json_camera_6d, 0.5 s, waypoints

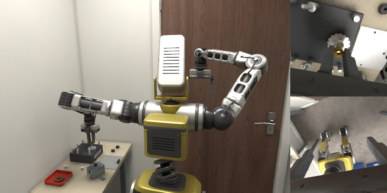R 308 -33 1175, 2 97 23, 96 4 -29, 110. L -352 296 1364, 2 97 23, 97 3 -24, 19. Base. Camera 707, -2 -97 -23
{"right": {"position": [0.308, -0.033, 1.175], "rotation": [0.292, -0.224, 0.930, 0.956, 0.045, -0.289], "gripper": 0.110}, "left": {"position": [-0.352, 0.296, 1.364], "rotation": [0.236, -0.224, 0.945, 0.971, 0.032, -0.235], "gripper": 0.019}, "base": [0.000, 0.000, 0.000]}

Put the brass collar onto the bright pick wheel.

{"right": {"position": [0.308, -0.033, 1.175], "rotation": [0.292, -0.224, 0.930, 0.956, 0.045, -0.289], "gripper": 0.110}, "left": {"position": [-0.352, 0.306, 1.366], "rotation": [0.237, -0.226, 0.945, 0.971, 0.032, -0.236], "gripper": 0.000}, "base": [0.000, 0.000, 0.000]}
